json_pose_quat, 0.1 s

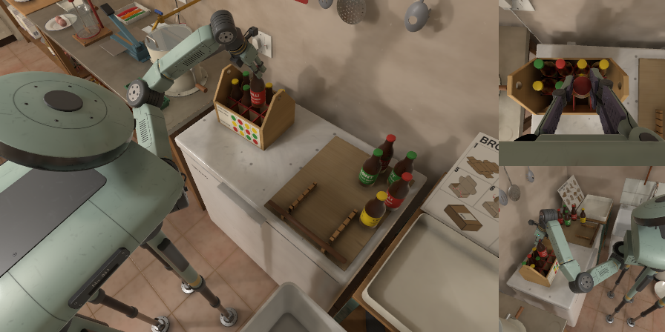R 763 31 292, 49 -6 -87, -12 -99 0, 27. Base. Camera 42 -525 945, 44 40 -81, 58 -81 -8
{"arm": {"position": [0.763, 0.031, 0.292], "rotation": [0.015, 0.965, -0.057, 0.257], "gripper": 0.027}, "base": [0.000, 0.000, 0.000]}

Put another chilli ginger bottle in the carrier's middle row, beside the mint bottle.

{"arm": {"position": [0.763, 0.031, 0.281], "rotation": [0.019, 0.965, -0.056, 0.257], "gripper": 0.000}}
